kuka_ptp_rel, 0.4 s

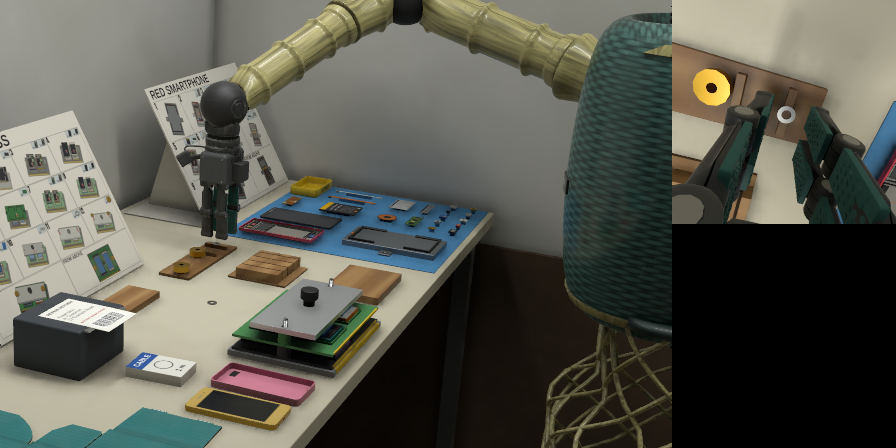R joints 108 28 56 90 107 66 -114, 817 -104 852, 0 0 -100, -22 -98 0, 28. Torso joints 594. Base. Camera 372 1863 1494, 11 -95 -30, -99 -13 7

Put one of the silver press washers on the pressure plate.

PTP_REL {A1 -1.67, A2 -0.09, A3 -0.38, A4 -0.76, A5 -1.04, A6 -1.72, A7 -0.25}
GRIP(22.3)
